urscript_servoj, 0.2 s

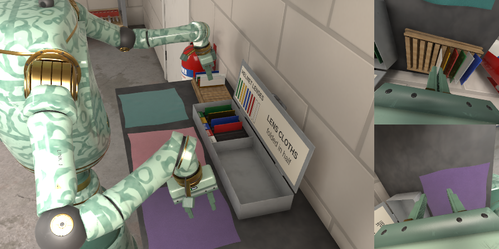R joints -8 63 0 129 85 -103 -23, 351 -381 123, 26 -1 -97, -96 1 -26, 50. L joints 48 32 -34 73 74 -103 45, 585 328 94, 26 -2 -97, 6 100 0, 2. Torso joints 416. Base. Camera 160 -998 861, 19 78 -59, 97 -24 0
servoj([-0.1329, 1.0949, 0.0047, 2.2492, 1.4782, -1.7956, -0.4027]) # right
rq_move(140) # right
servoj([0.8321, 0.5652, -0.5848, 1.2713, 1.2945, -1.7895, 0.7937]) # left
rq_move(250) # left
set_torso([0.416])
set_base([0.000, 0.000, 0.0000])

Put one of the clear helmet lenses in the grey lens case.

servoj([-0.1337, 1.0948, 0.0057, 2.2489, 1.4780, -1.7950, -0.4037]) # right
servoj([0.8625, 0.5537, -0.5936, 1.3282, 1.3431, -1.8868, 0.8903]) # left
rq_move(246) # left
set_base([0.000, 0.000, -0.0003])
